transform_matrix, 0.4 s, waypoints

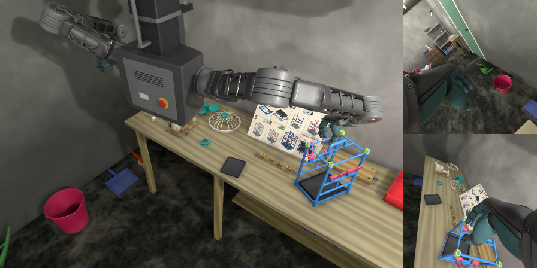R 172 -646 413, 0 0 -100, 71 71 0, 26, tips 15 26 124, 24 67 125, 6 67 125, -10 41 66. L 113 522 453, -1 1 -100, 95 -30 -1, 26, tips 15 -26 124, 24 -68 126, 6 -67 125, -10 -40 66. Base. Camera -733 -682 1078, 64 44 -63, 55 -84 -3
right matrix: -0.706 0.708 -0.004 0.172 0.708 0.706 0.001 -0.646 0.003 -0.002 -1.000 0.413; gripper: 0.026; thumb: 0.015 0.026 0.124; index: 0.024 0.067 0.125; middle: 0.006 0.067 0.125; ring: -0.010 0.041 0.066
left matrix: 0.299 0.954 -0.006 0.113 0.954 -0.299 0.010 0.522 0.008 -0.008 -1.000 0.453; gripper: 0.026; thumb: 0.015 -0.026 0.124; index: 0.024 -0.068 0.126; middle: 0.006 -0.067 0.125; ring: -0.010 -0.040 0.066
base: 0.000 0.000 0.000

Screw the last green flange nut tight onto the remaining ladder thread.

done
